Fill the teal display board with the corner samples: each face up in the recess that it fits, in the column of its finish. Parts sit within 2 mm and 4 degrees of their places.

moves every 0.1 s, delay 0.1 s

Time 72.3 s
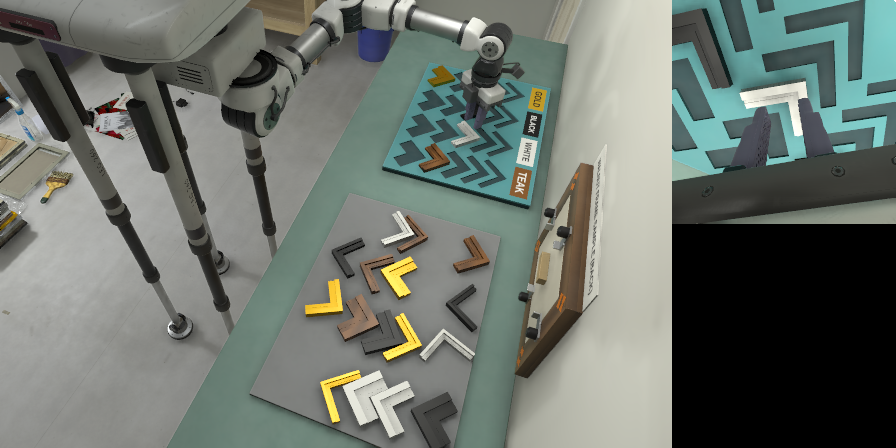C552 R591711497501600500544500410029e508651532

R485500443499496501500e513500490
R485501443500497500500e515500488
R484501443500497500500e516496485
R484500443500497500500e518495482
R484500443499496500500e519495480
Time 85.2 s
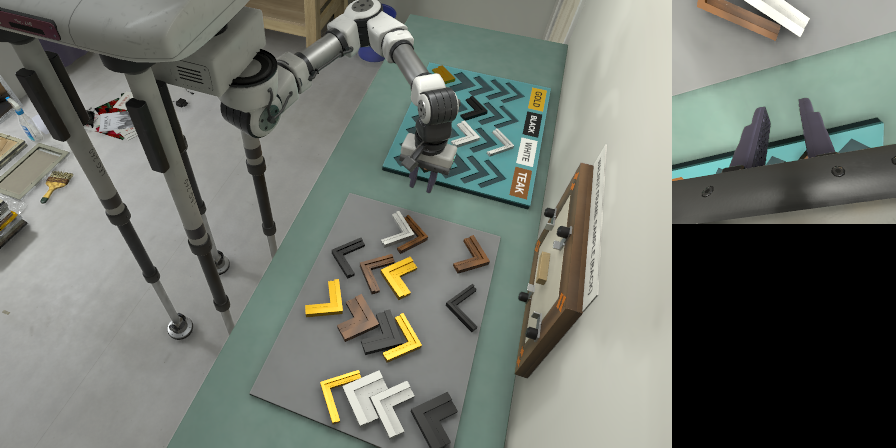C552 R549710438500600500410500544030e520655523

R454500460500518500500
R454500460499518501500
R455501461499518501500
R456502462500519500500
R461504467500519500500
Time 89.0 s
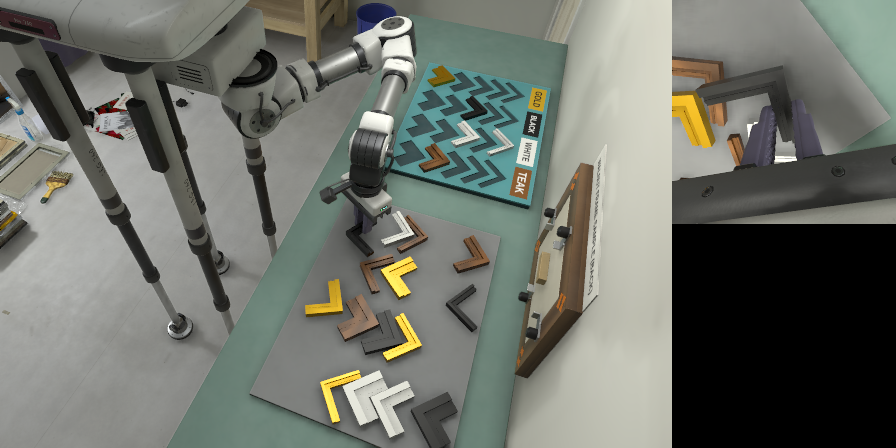C552 R518713414500600499437501578017e535654502

R523499526501479500500
R523500526500479500500
R523500526500479499500
R523500525500479499500
R523500525501479500500
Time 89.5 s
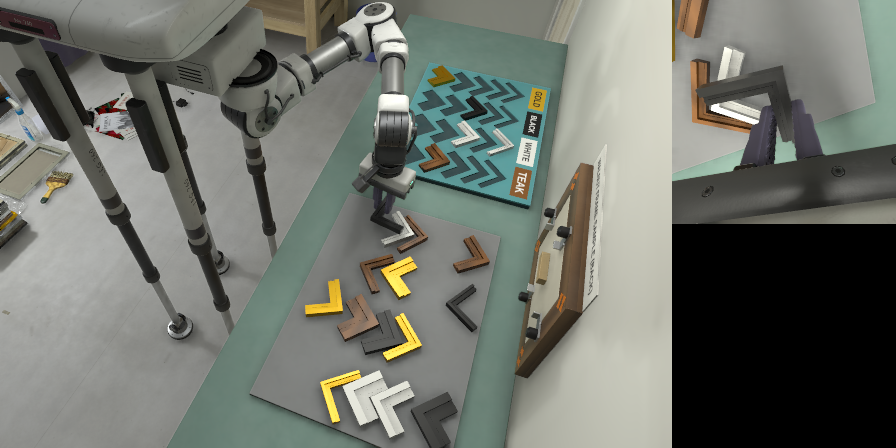C552 R529712426500600500413500550017e525653516

R523500525500479500500
R523500526500479500500
R523500526500479500500
R523500525501479500500
R523500525501479499500
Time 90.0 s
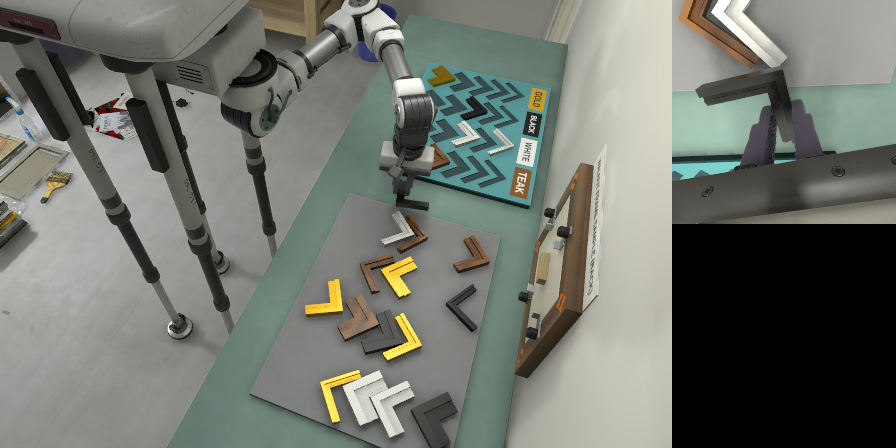C552 R541712439500600500401500515017e517653526

R523500525500479499500e487502511
R523500526500479500500
R522500525500479500500
R523499525500479500500
R523499525500479500500
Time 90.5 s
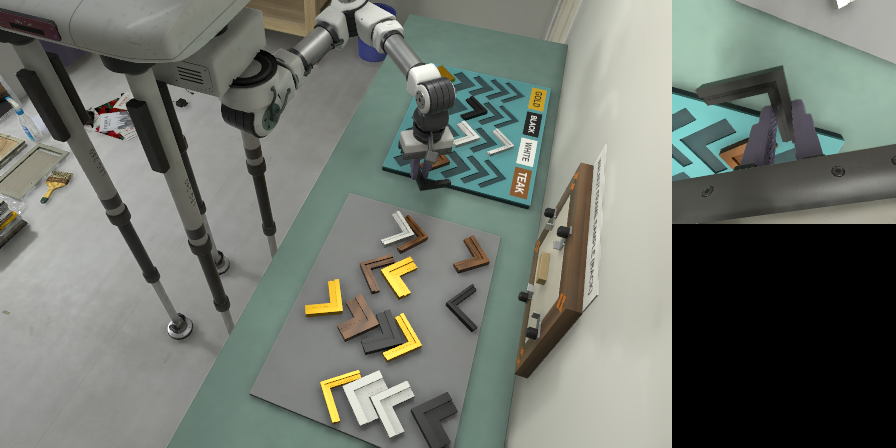C552 R552712452500600500402500478017e511653531

R523500526500479500500
R522500525501479499500
R523500525501479499500
R523500525500479500500
R523500526500479500500
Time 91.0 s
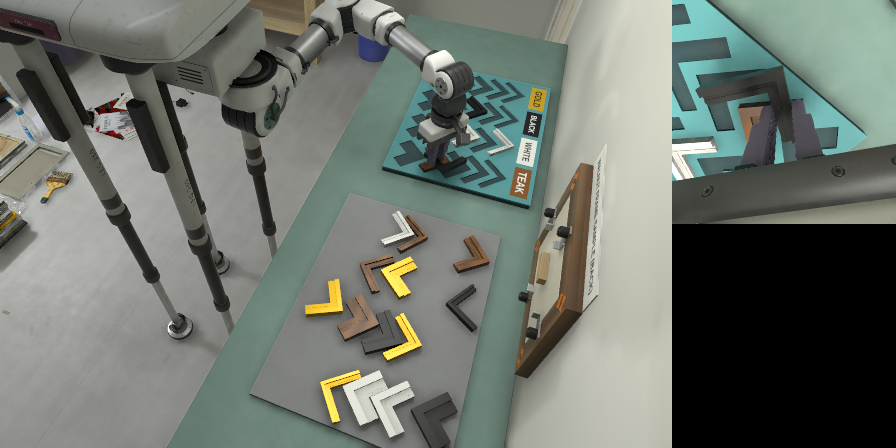C552 R563712464500600500417500445017e507652533

R523500525500479500500
R523499525500479499500
R523499525500479499500
R522499526500479499500
R522500525500479500500
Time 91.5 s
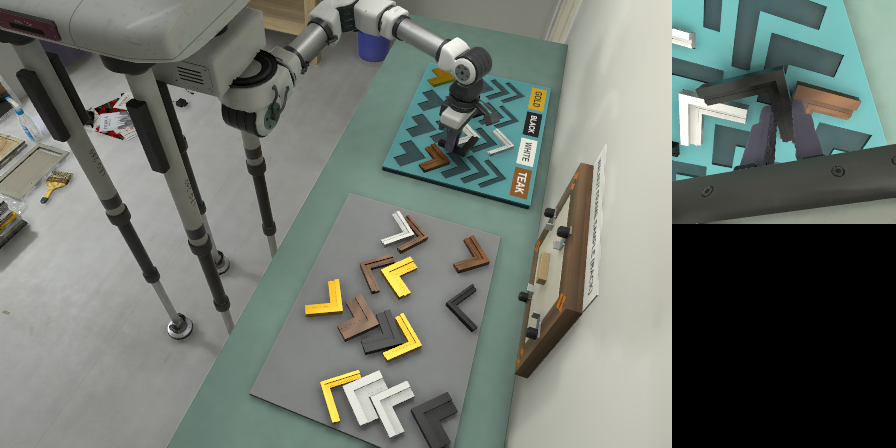C552 R575712477500600500443499418017e506652534

R523500525501479500500
R523500525501479500500
R523499525500479499500
R522500526500479499500
R523500525500479500500
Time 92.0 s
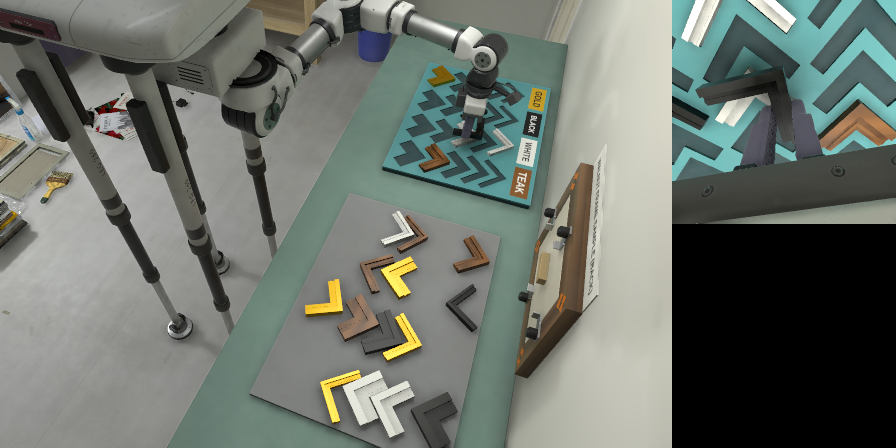C552 R586712490499600500476499403017e508652532

R523500525500480500500
R523500525500479499500
R522501526501479499500
R523502525500479499500
R523503524500480500500
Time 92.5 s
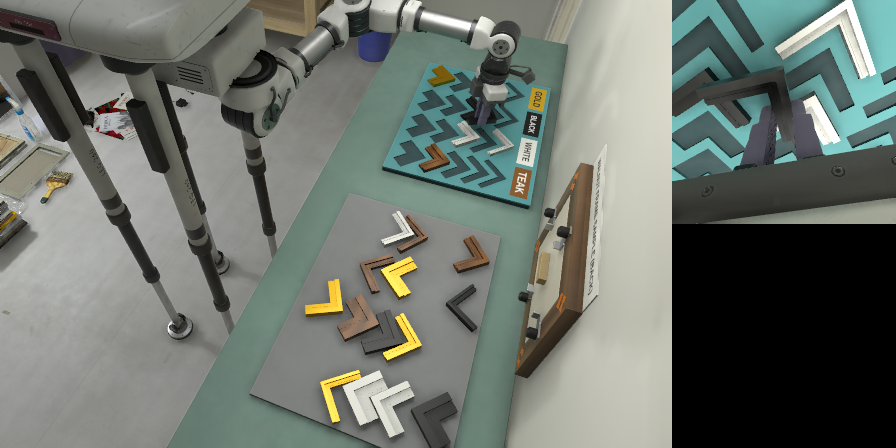C552 R597712501499600499509499400017e513653529

R522505524500482500500
R519508521501485500500
R513511514501491499500
R506511507
R502507503500499499500
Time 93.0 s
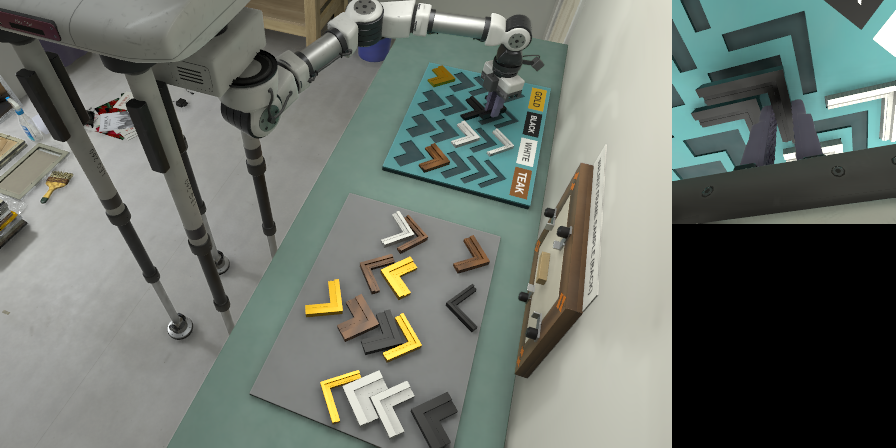C552 R608716513499600499540500408017e519656524

hold
hold
hold
R499504500
R499508500
R500510500
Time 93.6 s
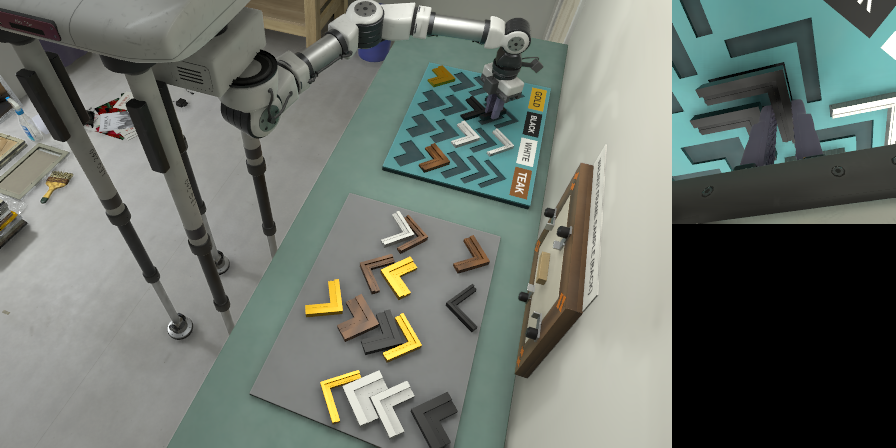C552 R608718514500600499541499409017e519657524

R501508500
R500506500
R500504500
R500502500
hold
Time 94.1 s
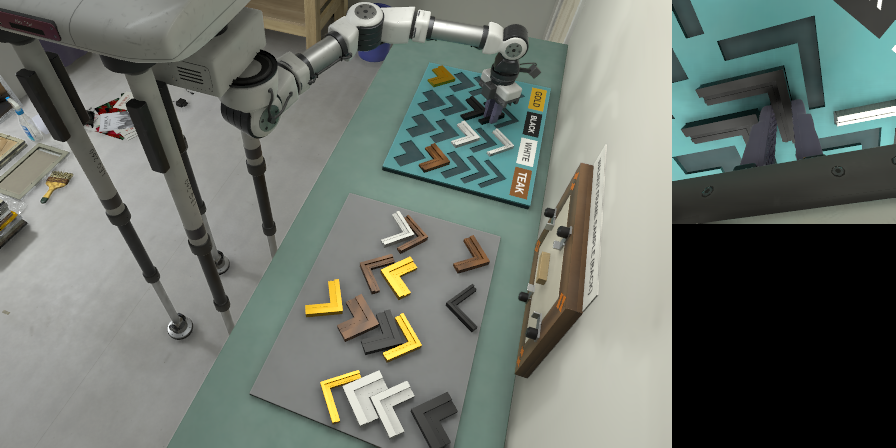C552 R608722513500600499541499409017e519659525

hold
R500502500500500500510
R500502500500500500507
hold
hold
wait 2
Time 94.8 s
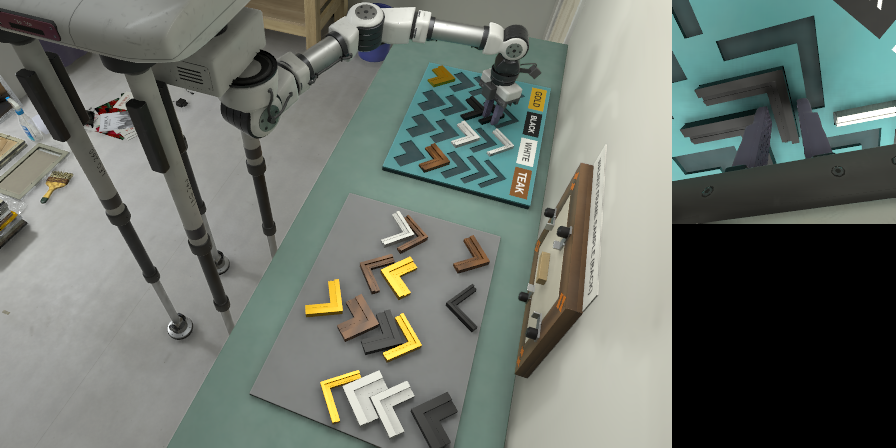C552 R608722513500600499541499409027e519659524

R500497500
R500491500
R497482495
R491475487500501500500
R481476475
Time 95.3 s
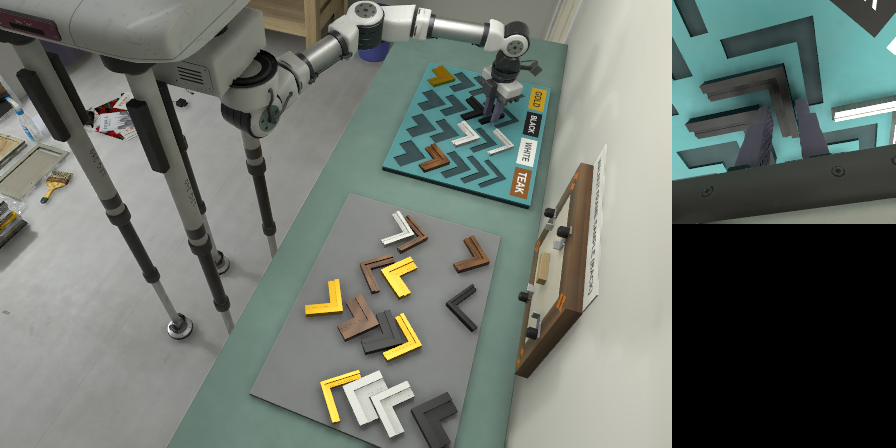C552 R608719513500600499541499409024e519657525

R472483463500502500500
R465491455499503501511e482490513
R463495452499503501500e485494511
R462499451500503501500
R462501451500503500500
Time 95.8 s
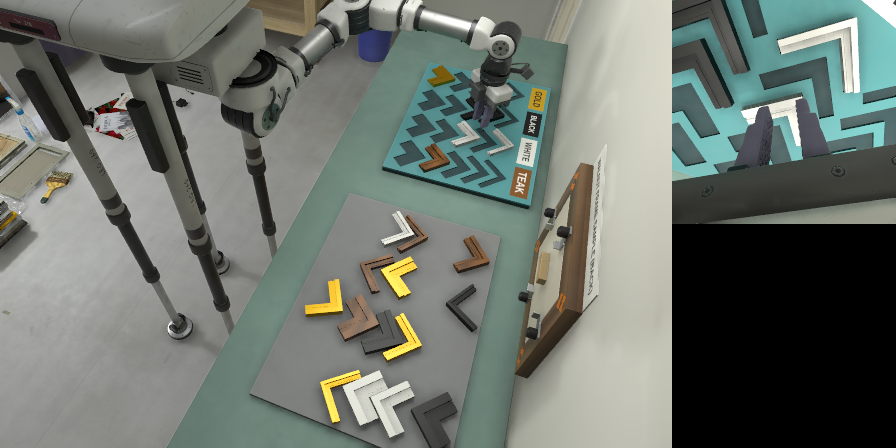C552 R594711495500600499537499407031e511651530

R462501450500503501500
R463500451499503501500
R463500450499503501500
R462501451499503500500
R462501450500503500500
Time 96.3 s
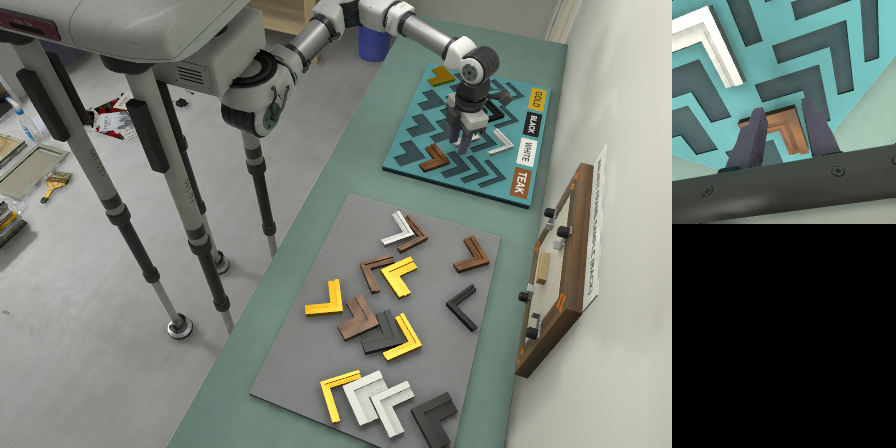C552 R575710471500600500532500405035e509647531

R463500451500503500500
R463500451500503501500
R463500451499503501500e516496485
R463500451e519496481
R463500451499502500500e520495478
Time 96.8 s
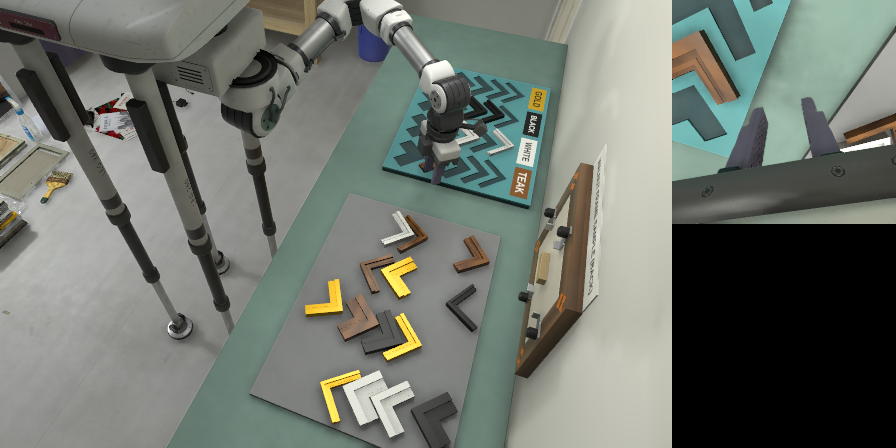C552 R556710447500600500527500404035e514643525

R462500451500503500500
R462501451500504500500e525496468
R462501451500503501500e530509466
R463500452500503501500e531512462
R463500451500503500500e529505456
